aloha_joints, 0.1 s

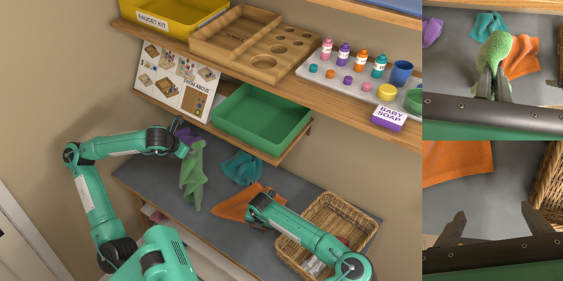R joints 119 27 -109 113 -77 72 -113, 514 -54 117, 16 4 -99, 26 -97 0, 87. L joints 135 61 -88 119 -82 89 -128, 497 263 379, 64 -11 -76, -16 -99 1, 6. Torso joints 491. Base. Camera -155 -385 1362, 54 45 -71, 61 -79 -4
[2.355, 1.059, -1.533, 2.080, -1.423, 1.560, -2.231, 0.06, 2.080, 0.472, -1.897, 1.978, -1.342, 1.263, -1.978, 0.79, 0.491, 0.000, 0.000, 0.000]

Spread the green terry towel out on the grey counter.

[2.355, 1.059, -1.532, 2.079, -1.422, 1.559, -2.234, 0.05, 2.042, 0.365, -1.892, 1.913, -1.374, 1.230, -1.947, 0.85, 0.491, 0.000, 0.000, 0.000]
